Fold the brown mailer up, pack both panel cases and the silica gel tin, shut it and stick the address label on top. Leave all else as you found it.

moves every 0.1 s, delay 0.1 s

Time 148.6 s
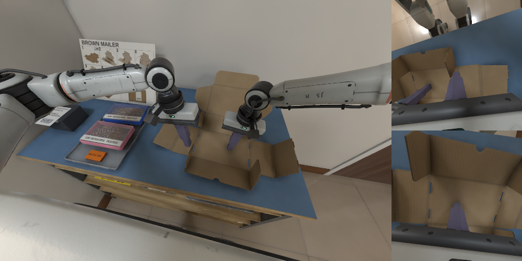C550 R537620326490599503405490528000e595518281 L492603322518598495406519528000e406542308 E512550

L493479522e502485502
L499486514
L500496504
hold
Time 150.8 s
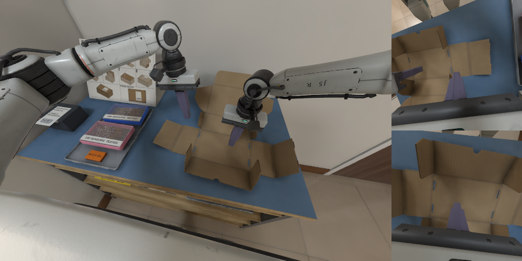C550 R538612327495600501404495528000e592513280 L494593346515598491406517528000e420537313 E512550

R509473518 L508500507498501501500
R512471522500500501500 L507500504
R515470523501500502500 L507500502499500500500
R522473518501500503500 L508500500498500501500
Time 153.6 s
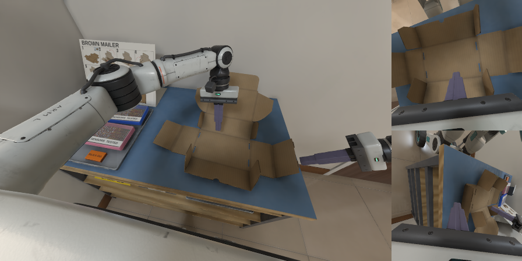C550 R596610304434572520430431520000e635553216 L526607340508597476405515528000e458542315 E512550

R496509490501500503500e490531488 L500505499
R495510490501500504500e488531490 L500506499
R497509490501500504500e488527491 L500505499
R499505494e493516495 L500503499
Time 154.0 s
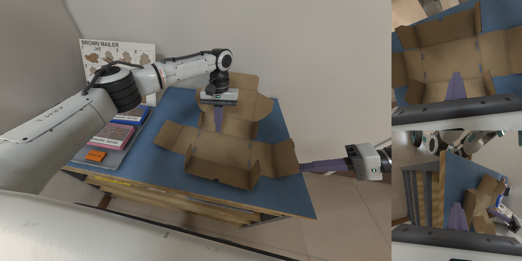C550 R594615299429568521435426519000e629569210 L526610340508597476405515528000e458543314 E512550

hold
hold
hold
R500500500
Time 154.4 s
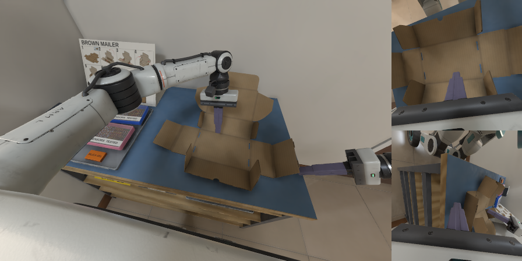C550 R594616298429567521436426519000e629570210 L526610340508597476405515528000e458543314 E512550

hold
hold
L500499499
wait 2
L500501502501500499500
R498501500498502501500 L503502511507499498500
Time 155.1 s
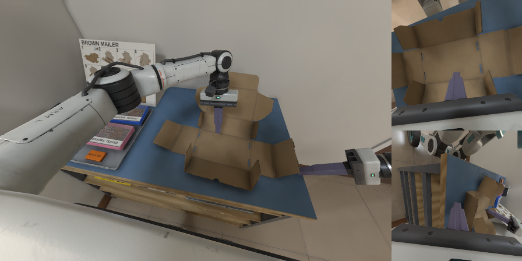C550 R594616298429567521436426519000e629570210 L526610340509597476405515528000e457543315 E512550

R495501500497503502500 L506503519513497496500
R494501499496504502500 L507503523516497495500
R495501499496504502500 L506504523516498495500
R497501499497503502500 L505505518512498496500
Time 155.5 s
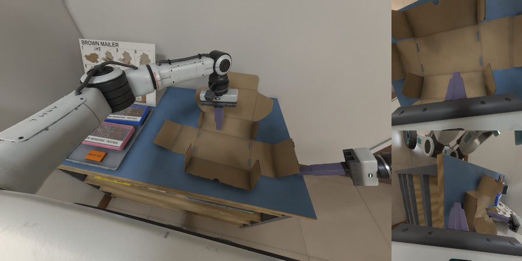C550 R592616298428566521438425524000e629570209 L528611347514599492405515528000e453543315 E512550

R498501500 L504506513507499498500
R499500500 L503507509504500499500
L502508507
L502508506
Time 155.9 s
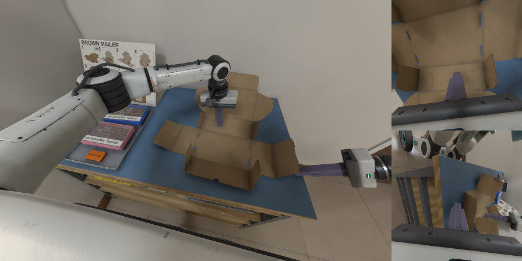C550 R591616298428566521440425528000e629570209 L530613353518598505405515528000e451544316 E512550

R499500501 L502509504
R495501502500500501500 L501509503
R489501503 L500508502
R483501504500500502500 L500505501
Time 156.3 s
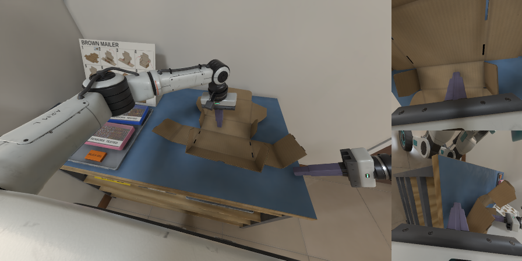C550 R590616298427565521441425528000e629571209 L530617355518598506405515529000e453546315 E512550

R479501506 L500503501
R477501507501500501500
R476501507501500501500
R478501506
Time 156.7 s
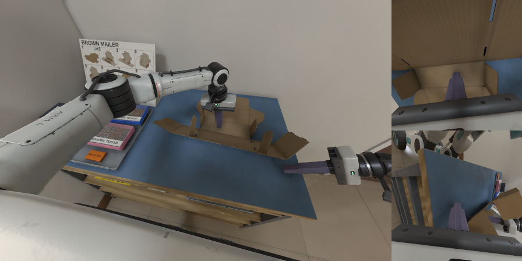C550 R582617301426564522442423528000e627574211 L530619356518598506405516529000e453547315 E512550

R482500506 L500498499
R489500503 L499490496499500500500
L497482491497500501500
L495482483496500501500e494488503
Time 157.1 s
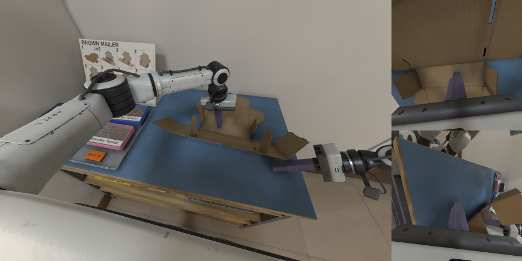C550 R574617303426563522443423527000e626576213 L530616354518598505405516528000e452545315 E512550

L494486477496501501500
L491491471496501501500
L490494467496500501500
L491497470496500501500
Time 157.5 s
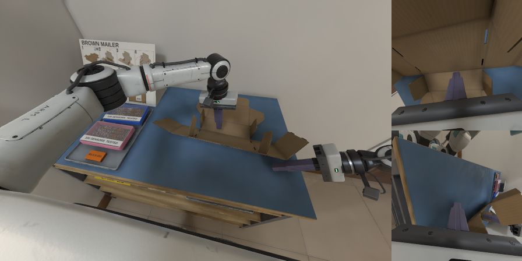C550 R574617303426563522443423527000e626577213 L527611345516599500405516528000e447543316 E512550

L493501476497501501500
L495506484
L498509490
L499511494
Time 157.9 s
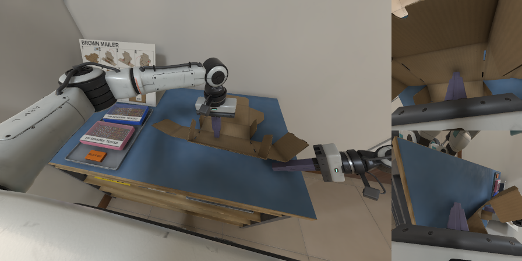C550 R574617303425563522443423527000e626577213 L524611334515599496405516528000e441544316 E512550

L499511496
L498511496
L499512497
L499512497e500502500
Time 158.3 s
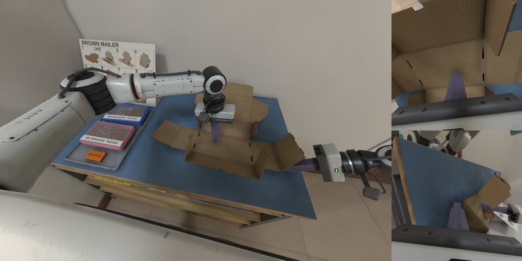C550 R574617303426563522443423527000e625577213 L523616332515599496405516528000e440546316 E512550

L499511498
L500510499
L499511499
L499509499
